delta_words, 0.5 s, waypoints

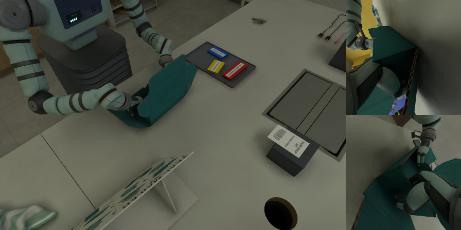R -157 703 555, 12 99 -11, 66 0 75, 1, tips 18 27 91, 17 42 91, 5 38 49. L -13 696 687, 63 59 -51, 63 -1 78, 0, tips 17 -31 90, 16 -42 92, 6 -38 53. Base. Camera 1470, -2 79 61, 100 3 0

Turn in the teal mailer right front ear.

R left 1 up 8 tipaway 0 open 14t496492499i498513500m501498513 L down 7 away 1 tipnear 2 cw 1 tipright 2t500484490i503515488m500500500 B500500500
